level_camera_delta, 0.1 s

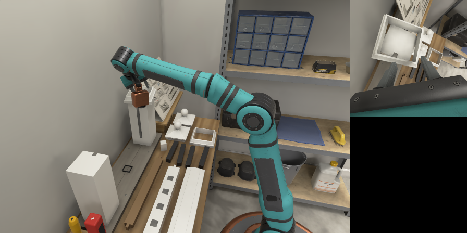R -174 505 1028, 16 84 51, 89 -35 30, 58. Base. Camera 1637, -1 54 84, 100 1 0

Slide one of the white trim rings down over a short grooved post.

R492505486514483484500
